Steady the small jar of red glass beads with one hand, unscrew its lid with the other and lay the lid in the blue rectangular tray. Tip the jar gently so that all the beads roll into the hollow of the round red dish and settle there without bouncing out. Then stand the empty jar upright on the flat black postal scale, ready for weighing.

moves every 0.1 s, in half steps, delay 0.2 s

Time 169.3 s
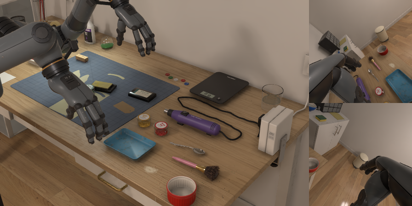C532 R453650470500600500575499434096t517487622i529606624m506607625r482607621e360615437 L477652580500600499425500566096t517513622i529394623m506393625r482393621e407667633

hold
R500506500 L500506500
R500520500e500518500 L500520500e498520500
R500536500e500536500 L500534500e500536500
R500542500e500542500 L500540500e500542500
R500536500e500538500 L500536500e502538500
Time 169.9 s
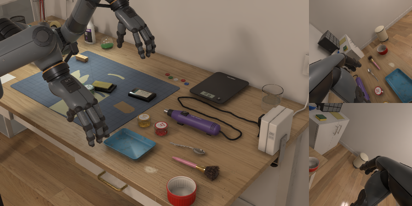C532 R453655470500600499575499434096t517487622i529606624m506607625r482607621e360619437 L476656580500600499425500566096t517513622i529394623m506393625r482393621e407671633

R498524500e500528500 L498526500e504528501
hold
hold
R500500500 L500498500
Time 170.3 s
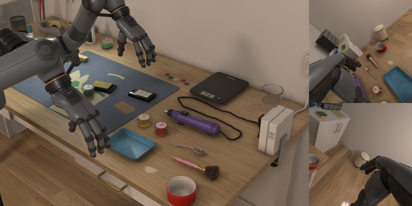C532 R453660470500600500575499434096t517487622i529606624m506607625r482607621e359625437 L477662580500600499425500566096t517513622i529394623m506393625r482393621e408677633

hold
hold
hold
Rr500495501
Rr502473499
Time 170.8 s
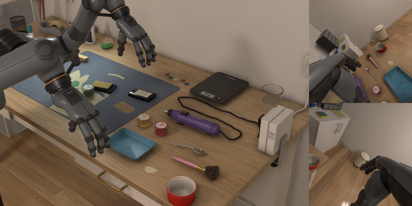C532 R453660470500600499575499434096t517487622i529606624m506607625r482607621e360625437 L477662580500600499425500566096t517513622i529394623m506393625r482393621e408677633

Rr505441478
Rr504440453
Rr502462448
hold
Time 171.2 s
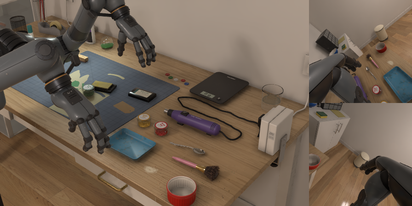C532 R453660470500600500575499434096t517487622i529606624m506607625r487551602e360625437 L477662580500600499425500566096t517513622i529394623m506393625r482393621e408677633

hold
Rr500500496
R500500502505500495500t500504501i500496501m500496500 L502506498500506500500t500496501i500504501m500504500r500505500
R497502504517502482500t500510502i499491501m500490500 L508520499500522500500t500491502i499509501m500510500r501510500
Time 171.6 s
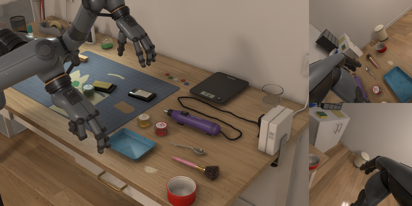C532 R453660470500600500575499434096t517487622i529606624m506607625r487540568e360625437 L477662580500600499425500566096t517513622i529394623m506393625r482393621e408677633

R497506508531504468500t500511502i499489501m500488500 L516538498500542502500t500489501i499511501m500512500r501512500
R498510512547506452500i499495500m500488500 L527556494501564504500t500488501i499512500m500512500r501512500
R498514516559506440500t500504500i500495500m500495500 L533568493502578502500t500496500i500501500m500500501r500505500
R497518520566506435500t500503500i500496500m500496500e417606446 L535574493500586502500t500483501i499508501m500504500r500505500e535474493
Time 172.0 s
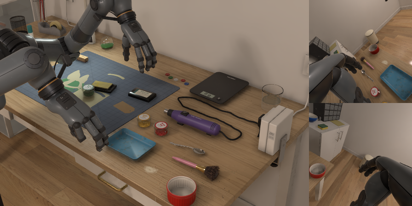C532 R453661473524595521573497432081t517498624i528595625m506595625r487540567e351632428 L480670580498600500449499586079t517501624i528406625m506405625r483405621e410678632

R497520524568508433500m500499500e422620465 L535576495499588504500t500497500i500503500m500504500e543454494
R498522526568508431500t500502500i500499500m500498500e431634486 L537578497499588504500t500489500i499508500m500505499e554436490
R502524529568506435500t500513501i500494501m500493500r500500498e443652514 L537578495500588502500t500504499i500497499m500501500e563424481
R505528533571502443500t500501500i500499500m500499500r500501500 L537578495500586502500i500499500m500501500e572440460
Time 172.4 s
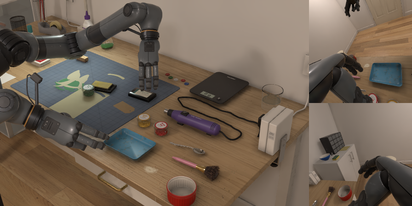C532 R454664479565551557568497426075t517501624i528592625m506592625r487540567e334657420 L488687578496600502514499599065t517492624i527412625m506409625r484410621e420668629

R511530536575496458500t500508500i500495500m500496500r500500499e473662573 L539576497500586502500e576480434
R521534539579484481500t500495499i500503499m500504500r500500501e494620574 L537574497500584502500e572500421
R526536546581470497500e516550543 L531568494500576502500e561494428
R529536551582462506500e542466492 L523552495502558500500t500501500e542490443
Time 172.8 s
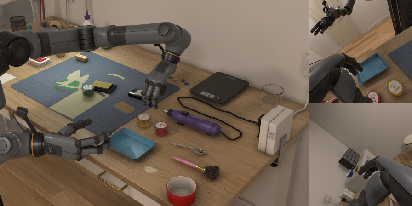C532 R457668488569493572572517433064t517507624i527588625m506588625r487540566e329688432 L496704577495600504572500570068t517495624i527411625m506410625r484410621e436661616

R529536549581460510500 L516534498502540498500e525490463
R530538545581458514500 L506516499500520498500e512492484
R532538543579456515500
R531536549577456513500e590462547 L500502502
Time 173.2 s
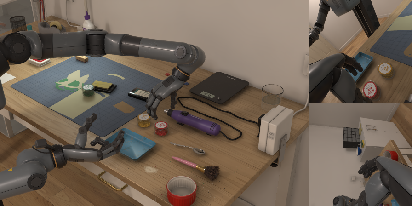C532 R462674499547450572584552481073t517503624i528591624m506592625r487540567e343673429 L500712576497600506590500543069t517496624i527411625m506410625r484410621e443659607

R525532550571460512500
R518524541557468512500
R512516526537478507500
R504508513518490505500 L498498500
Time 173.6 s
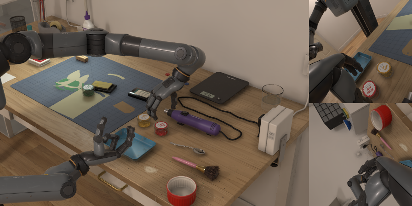C532 R468680508535421550576555535073t517502624i528591624m506592625r487540567e360670441 L500712577497600506590500544069t517496624i527411625m506410625r484410621e442659608

hold
hold
R500500500500500500500
L500500500
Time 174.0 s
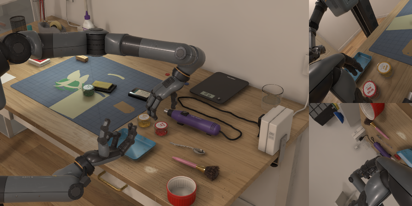C532 R468681510534417545573553542073t517502624i528591624m506592625r487540567e362671444 L500712577497600506590500544069t517496624i527411625m506410625r484410621e442659608

L498504498
L495518495e500496502
L489532492e501490504
L489544490e500496502
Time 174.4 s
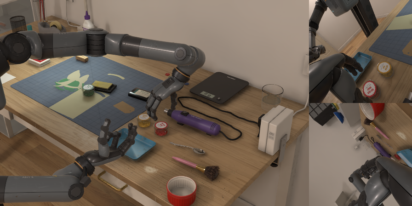C532 R469681510534417545573553543073t517502624i528591624m506592625r487540567e362671444 L499714576497600506590500544069t517496624i527411625m506410625r484410621e442659608

L489550490e502504498
L495546495
L498538498500500500500
L498530500
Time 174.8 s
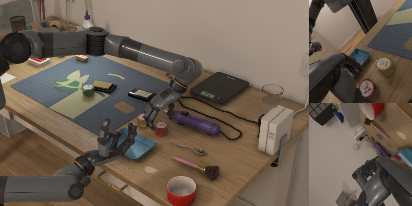C532 R469681510534417545573553543073t517502624i528591624m506592625r487540567e362671444 L498724574497600506590500544069t517496624i527411625m506410625r484410621e442660608

L500522500
hold
L500502500
hold
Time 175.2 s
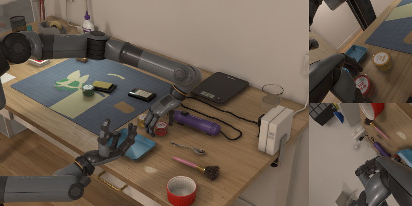C532 R469681510534417545573553543073t517502624i528591624m506592625r487540567e362671444 L497729574497600506590500544069t517496624i527411625m506410625r484410621e443662606

hold
Lt500496500i500502500m500504500r500504500
Lt500495500i500504500m500505500r500505500
Lt500495500m500505500r500505500
Lt500495500i500504500m500505500r500505500
Lt500495500i500504500m500505500r500505500
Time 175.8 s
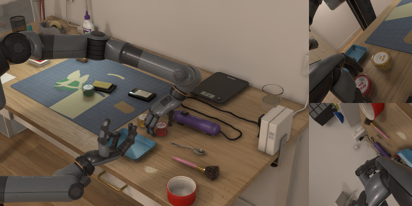C532 R469681510534417545573553543073t517502624i528591624m506592625r487540567e362671444 L497729574497600506590500544061t517492624i527414625m506415625r484415621e443662606

Li500504500m500505500r500505500
Lt500496500i500504500m500505500r500505500
Lt500496500i500504500m500505500r500505500
Lt500501500i500505500m500500499r500505500
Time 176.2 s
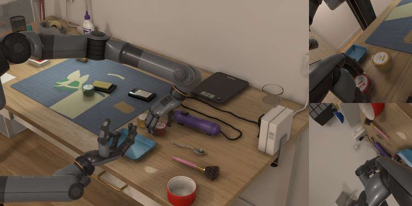C532 R469681510534417545573553543073t517502624i528591624m506592625r487540567e362671444 L497729574497600506590500544053t517488624i527419625m506419625r484420621e443662606

Li500505500m500499500r500505500
Lt500490499i500505499m500504499
Lt502471495i499512498m500509499
Lt504457488i498520495m500513497
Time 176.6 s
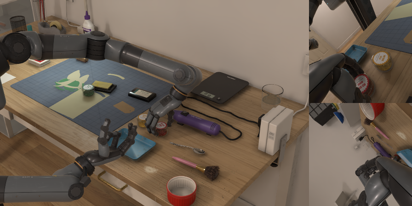C532 R469681510534417545573553543073t517502624i528591624m506592625r487540567e362671444 L497729574497600506590500544051t517489624i526422625m506420625r485426621e443662606

Lt504457487i498523495m500514497
L498496500t505458487i498525494m500517496r500502500
L498484500i498526494
L500468500
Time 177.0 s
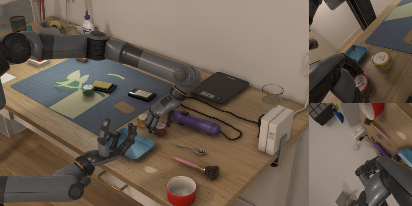C532 R469681510534417545573553543073t517502624i528591624m506592625r487540567e362671444 L497729574497600506590500544047t515484623i526422625m506420625r485427621e442662607

L498452498498502500500t507458486
L495438491496506499500
L491426480490518501500e501464508
L485416466482528501500e506454503
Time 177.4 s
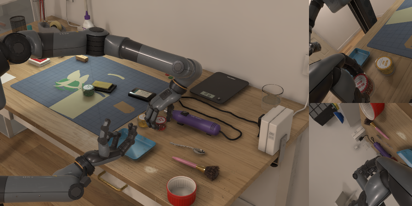C532 R469681510534417545573553543073t517502624i528591624m506592625r487540567e362671444 L497719574497600505591500542047t515484623i526422625m506420625r485428621e442658609

L478410452473540502500e506446499
L476406444469546502500e507454495
Re500500500 L476408442469546502500e508452487
L478414444471546502500e507434481
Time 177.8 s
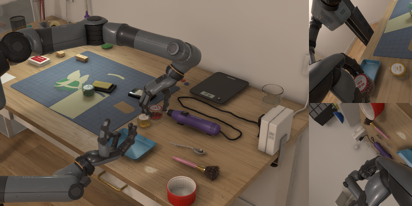C532 R469681510534417545573553543073t517502624i528591624m506592625r487540567e362671444 L493699563496599487599506514047t515484623i526422625m506420625r485428621e443647609

L482428455476538501500e507430479
L485442464480530501500t508458486e503438480
L486448468482526501500e503444478
R500498500 L486450468482526501500e501444476
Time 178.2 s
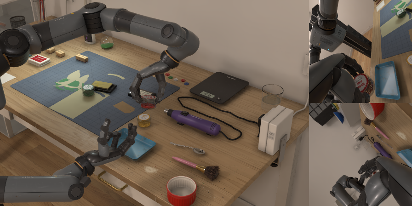C532 R468681510534417545573553543073t517502624i528591624m506592625r487540567e362671444 L488683552489595471598506483047t516484623i526422625m506420625r485428621e444633605

L486450468482526501500e500444474
L487450466482526501500e499438467
L487450466484526500500e495434463
L484452457484526500500e496442459
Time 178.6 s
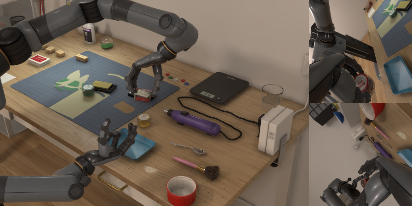C532 R469681510534417545573553543073t517502624i528591624m506592625r487540567e362671444 L485672544482590461593503462047t518484624i526421625m506421625r485428621e444620599

L478454444484526500500e498456459
L473472434488520500500e501472464
L472496429e508494471
L475508438498502500500e509504477
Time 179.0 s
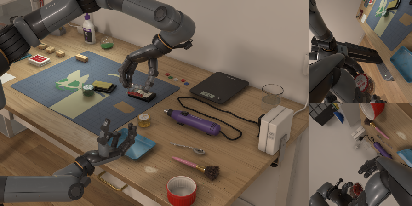C532 R468681510534417545573553543073t517502624i528591624m506592625r487540567e362671444 L480663532474585455584497446047t518484624i526421625m506421625r485428621e444610591

L480510453
R503492505 L488504472
R505482511
R510472518
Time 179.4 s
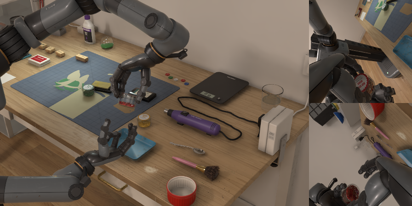C532 R469680510534417545573553543073t517502624i528591624m506592625r487540567e362671444 L476664521474585455584497445047t518484624i526421625m506421625r485428621e445611586

R513462524 L500500502
R513462524 Lt504458486m500517495
R511470520
R507480511
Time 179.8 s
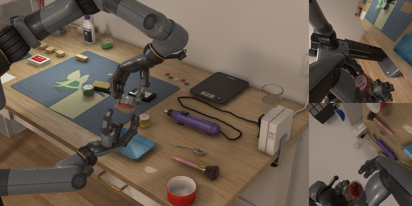C532 R471673515534417545573553543073t517502624i528591624m506592625r487540567e364668445 L476664521474585454584497445047t518484624i526421625m506421625r485428621e445611586

hold
R500498500
R500500500
Rt500501500i500498500m500499500
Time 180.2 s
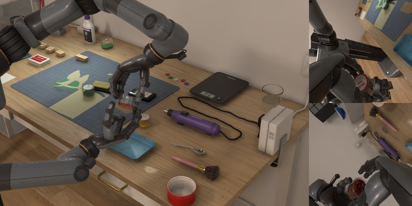C532 R472671516534417545573553543073t517502624i528591624m506592625r487540567e365667446 L476664521474585454584497445047t516484623i526422625m506420625r485428621e445611586

R499500504t500505500i499494500m500495500
R498498512i499493500
R498498512t500505500i499494500m500495500
Rt500504500i499494500m500495500
R500500502t500504500i499494500m500495500
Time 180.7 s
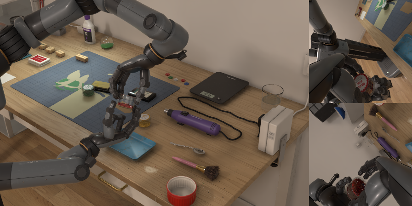C532 R472671518534417545573553543063t517507624i527585624m506587625r487540567e365668446 L476664521474585454584497445047t516484623i526422625m506420625r485428621e445611586

Rt500504500i499495500m500495500
Rt500504500i500495500m500495500
Rt500504500i500500501m500495500
Rt500504500i500501500m500495500
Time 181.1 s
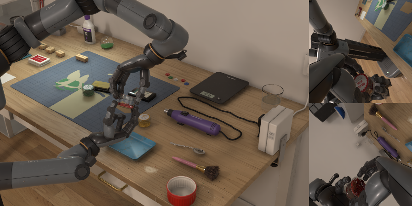C532 R472671518534417545573553543053t517511624i527579624m506581625r487540567e365668446 L476664521474585454584497445047t516484623i526422625m506420625r485428621e445611586

Rt500504500i500501500m500495500
Rt500504500m500500499
Rt500510499i500495500m500495499
Rt502525495i499486498m500487496r500500497
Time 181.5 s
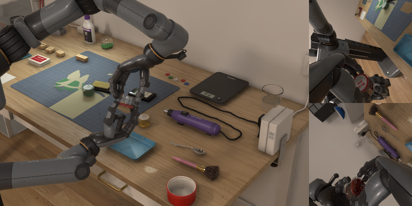C532 R472671518534417545573553543048t517514624i527580625m506578625r487540567e365668447 L476664521474585454584497445047t516484623i526422625m506420625r485428621e445611586

Rt503539488i498479496m500479494 Lt507458486
Rt504540487i498479496m500478493r500500497
Rt504541486i498477495m500477493r500500497
Rt504542485r500500497
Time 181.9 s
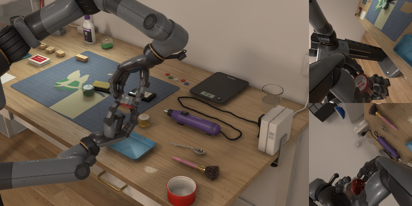C532 R472670518534417545573553543043t517518623i526578625m506577624r487540564e365668447 L476664521474585454584497445047t516484623i526421625m506420625r485428621e445611586

Ri498476494m500476492
Rt504543484r500500497
L500498500500500500500
hold
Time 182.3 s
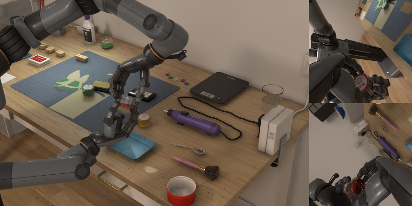C532 R472670518534417545573553543043t517518624i526577625m506577624r487540561e365668447 L476664521474585455584497445047t517484623i526421625m506420625r485428621e445611586

Rt504544484i498475494m500475492r500501498
hold
hold
Rm500475492r500501499
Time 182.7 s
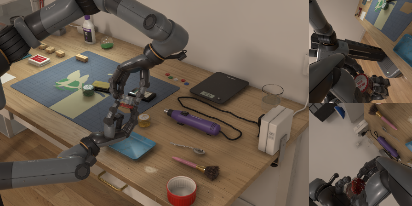C532 R472670518534417545573553543043t517517624i526577625m506577624r487541558e365668447 L476664521473585455583497445047t517484623i526421625m506420625r485428621e445611586

hold
hold
hold
hold
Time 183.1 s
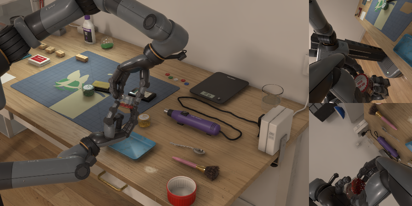C532 R472670518534417545573553543043t517517624i526577625m506577625r487542557e365668447 L476664521473585455583497445047t517484624i526421625m506420625r485428621e445611586

hold
hold
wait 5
L500498500503488507500
L500498500508476513500e508516503
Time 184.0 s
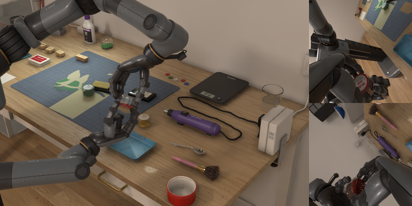C532 R472670518534417545573553543043t517517624i526577625m506577625r487542557e365668447 L476664521473585455583497445047t517484623i526421625m506420625r485428621e445611586

L500500502512470518500
L500500502511468520500
L498498502513464522500t511458486e506524515
Rt501546483i498475494m500476492r500501499 L496498499513462524500e510548528
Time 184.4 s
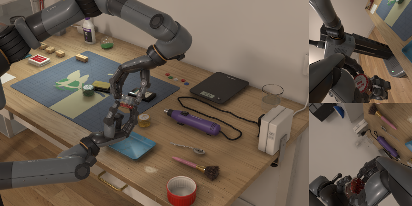C532 R472671518534417545572553544043t521517624i526576625m506575624r487542557e365667446 L476665521472585456592511463047t512484623i526422625m506420625r485428621e446614587

L496498501513462524500e509556534
L498498502515460524500t515457486i498524494e505556535
L496498501514458526500e503558537
Rt496547482i498474493m500480492 L496498501514460526500t517456486i498523494e495550538
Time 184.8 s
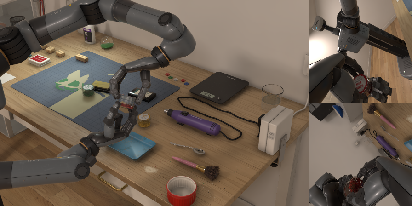C532 R472671519534418545572554544041t527516624i526576625m506570624r486543556e365667446 L475664521470585456595529491047t510485623i526423625m506421625r485428621e448624593

L495498503510474518500
hold
L498498502501496504500t516456485m499518495
hold
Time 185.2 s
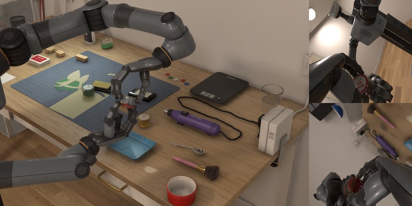C532 R472671519534418546572554544041t524516624i526576625m506571624r486543556e365667446 L475664521469584456592539510047t515486623i526423625m506421625r485428621e448631598

Lt508456485m499515495
Rt503548482i498473493m500476492 L497500504500502500500
L497500504495514493500t503456486i498525494m499515496
L499500504490528484500
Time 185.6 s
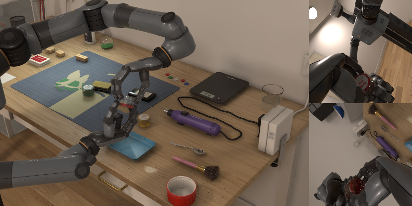C532 R472671519534418546573554543042t518516624i526576625m506573625r486543556e365667447 L475664521469584456591539511047t523486624i526422625m506423624r485428621e448631598

L500500502489534480500
L500502502491532480500t502457485
L502500502494520487500
hold
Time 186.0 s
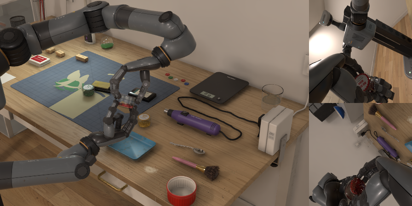C532 R472671519534418546573554542042t513517624i526576625m506574625r486543556e365667447 L475664521470585456595527488047t522485624i526422625m506422625r485428621e449631594

Lt502457486
L499500504500502500500
hold
Rt508548482m500474490 L500500502
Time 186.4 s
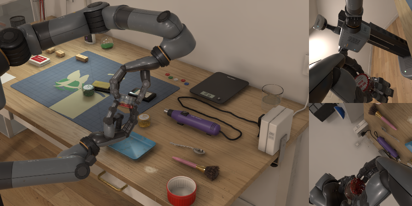C532 R472671519534418546573554542042t513517624i526576625m506574625r486543556e365667447 L475664521470585455595526485047t520485624i526422625m506422625r485428621e449631594

hold
hold
Lt503457486m500516495
hold
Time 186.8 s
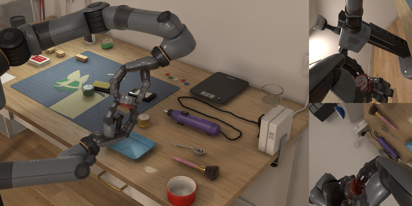C532 R472671518534418546573553542042t513517624i526576625m506574625r486543556e365668447 L475664521470584456595526485047t519485624i526422625m506422625r485428621e449631594

hold
hold
hold
hold
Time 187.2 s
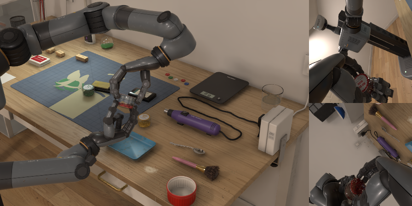C532 R472671518534418546573553542042t512517624i526575625m506574625r486543556e365668447 L475664521470584456595526485047t518485624i526422625m506421625r485428621e449632594

Lt503458486
L500500502500500500500
L500500502505488507500
L498498500510474516500
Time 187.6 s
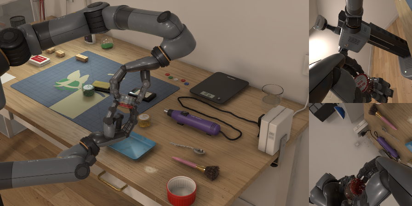C532 R472671518534418545573553542042t512517624i526575625m506574625r486543556e365668447 L475664521470584456595526485047t517485624i526422625m506421625r485428621e449632594

L498498500511468520500
L498498500511468520500
L498496500511468520500e490512525
R500500498500502500500 L496496499511468520500e492526527
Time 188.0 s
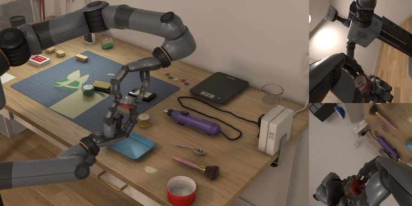C532 R472670518534417545573553543042t514516624i526575625m506574625r486543556e365667447 L475664521469584456592539509047t515485623i526422625m506421625r485428621e448632597

R500500498500504498500 L496498499511468520500e490526529
R500500498499506496500 L496496499509468520500e490522529
R502500500497508495500 L496496499509468520500e485522532
R502502500497508495500 L496498499509470520500t508458486e488522529
